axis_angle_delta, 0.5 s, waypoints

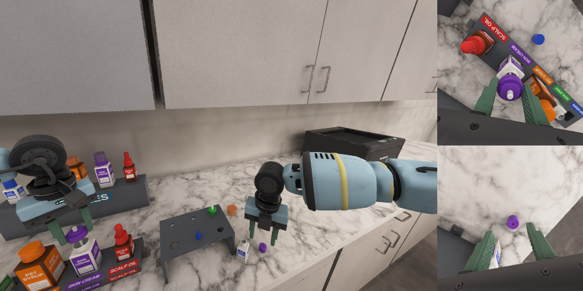R 522 -134 55, 0 0 -100, -37 -93 0, 51. L 463 350 149, 0 1 -100, -78 62 0, 38. Base. Camera 199 0 471, 94 0 -34, 0 -100 0

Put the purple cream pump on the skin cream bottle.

right position: 0.0 0.0 0.0
left position: 0.1 0.0 -3.1; rotation: -0.65 -0.74 0.19 0.1; gripper: 3.3
base: 0.0 0.0 0.0
